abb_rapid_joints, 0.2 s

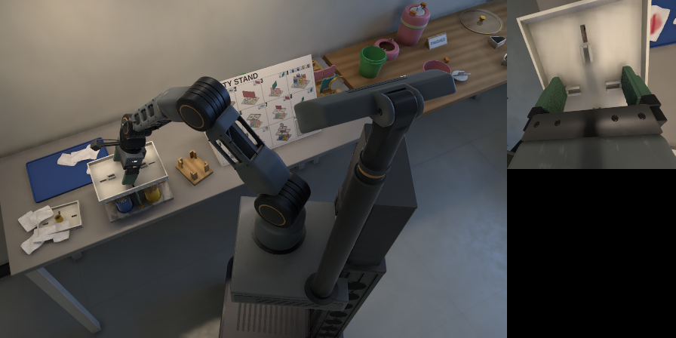R joints 27 39 98 -142 -35 -87, 558 -175 150, 37 21 -91, 51 -86 0, 89. Torso joints 535. Base. Camera 105 562 1219, 3 -59 -81, -100 -8 1
MoveAbsJ [26.6,38.6,98.2,-141.9,-34.9,-87.4], vmax, fine, tool0;
g_MoveTo 89.4;
Set_torso [535.3];
Set_base [0.0,0.0,0.0];

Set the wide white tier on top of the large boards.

MoveAbsJ [26.8,39.3,98.0,-141.4,-34.8,-87.7], vmax, fine, tool0;
g_MoveTo 79.4;
